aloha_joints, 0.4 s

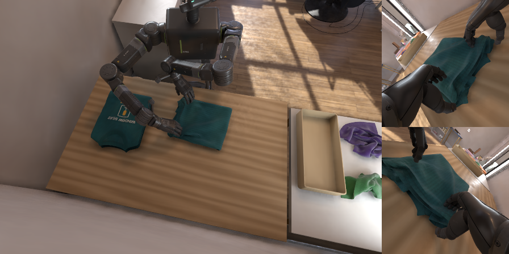R joints 88 42 -86 85 116 -60 -55, 526 -124 31, 0 6 -100, 3 100 6, 62, tips 15 8 124, 21 85 126, 4 85 125, -12 86 121, -28 88 109. L joints 106 -11 -100 108 82 -114 161, 335 -59 65, 4 4 -100, -72 -69 -6, 72, tips 15 -3 124, 21 -90 126, 4 -90 126, -13 -90 122, -28 -92 108. Torso joints 208. Base. Camera 968 -4 1070, -40 -1 -92, 0 100 -1
[1.857, -0.192, -1.753, 1.894, 1.436, -1.992, 2.808, 0.75, 0.015, -0.003, 0.124, 0.021, -0.090, 0.126, 0.004, -0.090, 0.126, -0.013, -0.090, 0.122, -0.028, -0.092, 0.108, 1.532, 0.738, -1.503, 1.479, 2.017, -1.050, -0.966, 0.64, 0.015, 0.008, 0.124, 0.021, 0.085, 0.126, 0.004, 0.085, 0.125, -0.012, 0.086, 0.121, -0.028, 0.088, 0.109, 0.208, 0.000, 0.000, 0.000]

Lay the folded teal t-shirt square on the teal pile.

[1.793, -0.194, -1.777, 1.881, 1.374, -1.998, 2.806, 0.74, 0.015, -0.004, 0.124, 0.021, -0.090, 0.126, 0.004, -0.090, 0.126, -0.013, -0.090, 0.122, -0.028, -0.093, 0.108, 1.527, 0.735, -1.505, 1.474, 2.017, -1.049, -0.970, 0.64, 0.016, 0.009, 0.124, 0.021, 0.085, 0.126, 0.004, 0.086, 0.125, -0.012, 0.086, 0.121, -0.028, 0.088, 0.109, 0.210, 0.000, 0.000, 0.000]
